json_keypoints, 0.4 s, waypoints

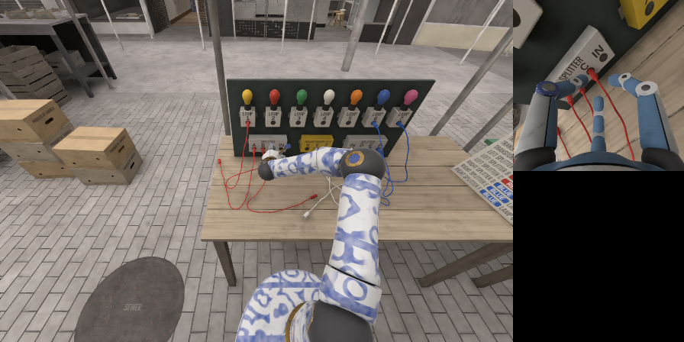R 741 62 148, 87 -19 -44, -48 -26 -84, 36, tips 0 -26 147, 23 12 147, -22 13 146. Base. Head 0 46. Camera 21 152 774, 70 0 -72, 0 -100 0
{"arm": {"points": [636.3, 84.7, 201.6, 754.8, 68.7, 171.8, 727.8, 54.4, 124.8], "thumb": [0.0, -26.2, 147.1], "index": [22.6, 12.4, 146.9], "middle": [-22.4, 13.1, 146.3]}, "base": [0.0, 0.0, 0.000], "head": [-0.001, 0.801]}

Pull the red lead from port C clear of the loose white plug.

{"arm": {"points": [626.3, -1.4, 185.8, 718.1, -48.3, 118.3, 675.6, -46.5, 82.2], "thumb": [0.0, -25.4, 146.6], "index": [22.3, 12.5, 146.8], "middle": [-22.5, 13.3, 146.3]}, "base": [-0.1, -0.4, 0.000], "head": [-0.003, 0.800]}
